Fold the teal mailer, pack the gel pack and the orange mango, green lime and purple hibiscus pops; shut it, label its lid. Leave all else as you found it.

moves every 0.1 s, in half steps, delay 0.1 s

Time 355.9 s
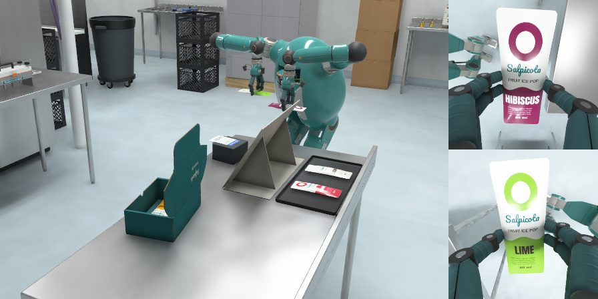C522 R544661864500600500552500586056t500464645i512537646m488537647e492602917 L577661798500600500454500411056t500537645i512464646m488464647e648591775

B511492505
B514491507
B517489508
B520487509
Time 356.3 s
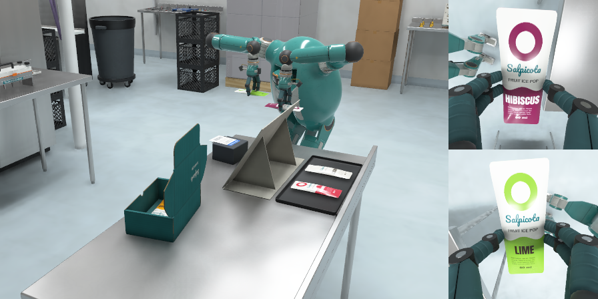C522 R539661863500600500550500586056t500464645i512537646m488537647e486602915 L573661797500600500455500411056t500537645i512464646m488464647e644591775

B522486511
B524484512
B527482513
B530481514
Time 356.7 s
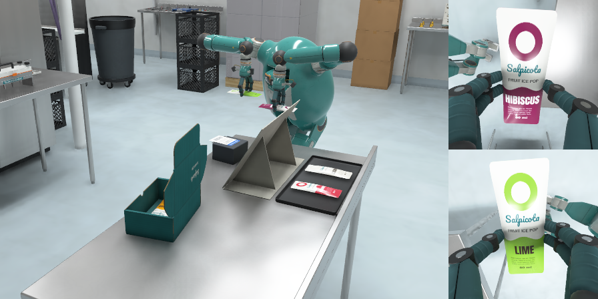C522 R530661859500600500548500588056t500464645i512537646m488537647e475602910 L566661794500600500458500409056t500537645i512464646m488464647e637591775

B532480516
B534478517
B537476517
B539475518
